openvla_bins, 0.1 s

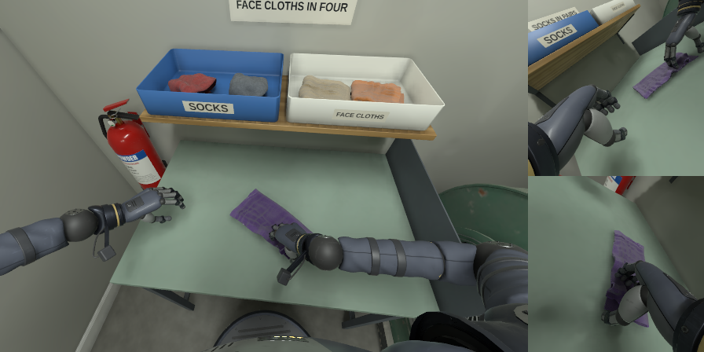R 61 229 671, 0 62 79, -59 -64 50, 76, tips 15 4 124, 21 95 124, 4 96 125, -13 90 122, -28 91 109. L -272 108 650, 37 32 87, -69 73 2, 40, tips 15 -19 124, 21 -74 126, 4 -74 125, -12 -75 121, -28 -77 109. Base. Head -6 52. Camera 1488, 0 -62 -78

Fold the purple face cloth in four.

128 127 126 127 129 128 191 128 128 128 128 127 128 128 127 128 128 128 128 128 128 128 128 128 128 128 128 128 107 128 128 128 128 128 128 128 128 128 128 128 128 128 128 128 128 128 128 128 128
